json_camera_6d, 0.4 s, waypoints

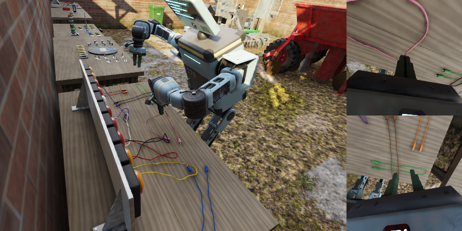R -250 -350 1272, -15 84 52, -79 -42 45, 32. L -72 -19 1116, 8 74 67, -61 -50 62, 3. Base. Camera 686, 9 -82 -57
{"right": {"position": [-0.250, -0.350, 1.272], "rotation": [-0.592, 0.348, -0.727, -0.792, -0.418, 0.445], "gripper": 0.032}, "left": {"position": [-0.072, -0.019, 1.116], "rotation": [-0.789, 0.459, -0.410, -0.610, -0.498, 0.616], "gripper": 0.003}, "base": [0.000, 0.000, 0.000]}

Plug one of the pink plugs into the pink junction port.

{"right": {"position": [-0.250, -0.350, 1.272], "rotation": [-0.592, 0.347, -0.727, -0.792, -0.418, 0.446], "gripper": 0.032}, "left": {"position": [-0.088, -0.002, 1.157], "rotation": [-0.788, 0.457, -0.412, -0.610, -0.498, 0.616], "gripper": 0.000}, "base": [0.000, 0.000, 0.000]}
